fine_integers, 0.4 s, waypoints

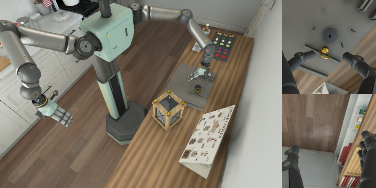R 201 -592 424, 1 0 -100, 91 41 1, 126, tips 0 -75 145, 23 74 147, 0 74 147, -23 74 147. L 608 372 116, 0 0 -100, 81 59 0, 55, tips 0 38 136, 23 -100 131, 0 -35 137, -23 -102 129. Base. Camera 858 -628 1188, -41 44 -80, 78 62 -6
20085,-59184,42420,17054,26314,43,12610,0,-7533,14508,2303,7365,14673,0,7366,14673,-2303,7366,14673,60794,37217,11647,-14213,-28014,34,5517,0,3760,13633,2303,-10050,13112,0,-3527,13676,-2303,-10165,12933,0,0,0

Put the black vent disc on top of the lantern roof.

20055,-59217,42419,17060,26325,46,12610,0,-7528,14510,2303,7360,14675,0,7360,14675,-2303,7360,14675,60918,37598,8158,-13975,-28150,-96,5713,0,3879,13617,2303,-10260,12986,0,-3637,13677,-2303,-10224,12872,-11,4,1
